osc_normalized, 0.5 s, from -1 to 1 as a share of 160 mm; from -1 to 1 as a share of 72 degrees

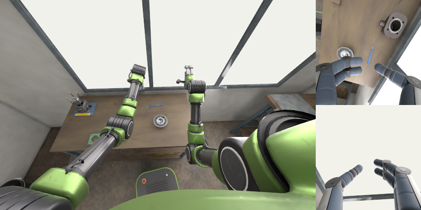R 677 -347 501, 98 -21 0, 0 0 100, 25, tips 0 -22 145, 12 21 146, -12 21 146. L 735 -18 333, -1 0 -100, 100 8 -1, 24, tips 0 21 130, 12 -20 130, -12 -20 130. Base. Camera 105 -16 995, 56 -12 -82, -22 -98 0

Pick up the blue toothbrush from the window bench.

[0.018, -0.004, -0.006, 0.000, 0.000, 0.000, 0.59, 0.000, 0.000, 0.000, 0.000, 0.000, 0.000, 0.000, 0.000, 0.000, 0.014, -0.006, -0.009, 0.000, 0.000, 0.000, 0.62, 0.000, 0.000, 0.000, 0.000, 0.000, 0.000, 0.000, 0.000, 0.000, 0.233, -0.047, -0.134]
